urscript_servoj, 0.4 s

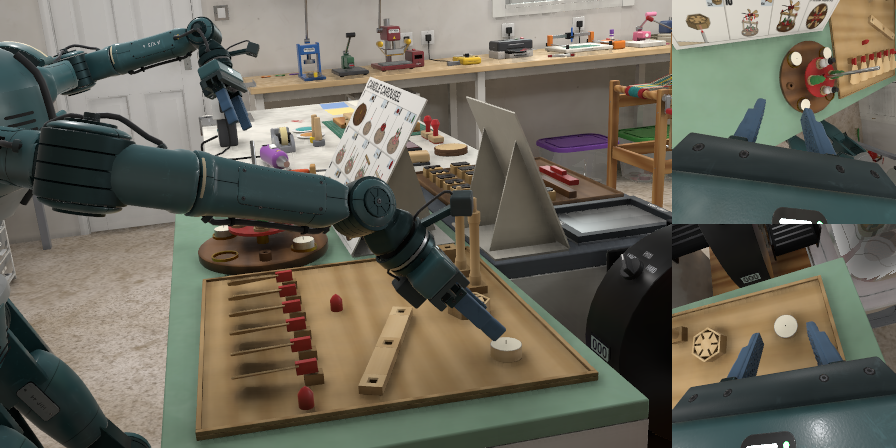R joints 88 45 -108 65 -106 33 34, 697 -363 62, 67 0 -74, 0 -100 0, 58. L joints 94 86 -83 99 -61 79 -10, 434 381 213, 25 -51 -82, -44 -82 37, 48. Torso joints 407. Base. Camera 429 -1167 450, 12 95 -29, 99 -14 -8
servoj([1.5390, 0.7929, -1.8911, 1.1397, -1.8529, 0.5829, 0.5979]) # right
rq_move(120) # right
servoj([1.6361, 1.4995, -1.4428, 1.7321, -1.0726, 1.3733, -0.1680]) # left
rq_move(143) # left
set_torso([0.407])
set_base([0.000, 0.000, 0.0000])

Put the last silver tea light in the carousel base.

servoj([1.4864, 0.7268, -1.8738, 1.0146, -1.7922, 0.5466, 0.5191]) # right
servoj([1.6363, 1.5004, -1.4425, 1.7333, -1.0724, 1.3733, -0.1677]) # left
set_base([0.000, 0.000, 0.0002])
